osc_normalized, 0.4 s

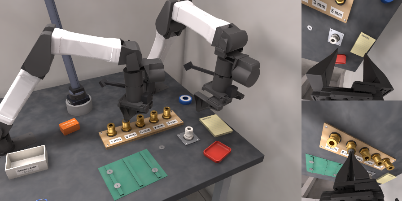R 237 73 63, 4 3 -100, -48 88 1, 2. L 397 294 113, -5 0 -100, 1 100 0, 75. Camera 860 -291 607, -67 50 -55, 61 80 -1

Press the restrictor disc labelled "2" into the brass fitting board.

[-0.001, -0.007, 0.027, -0.013, 0.009, -0.001, 0.25, 0.000, 0.000, 0.000, 0.000, 0.000, 0.000, -1.00]
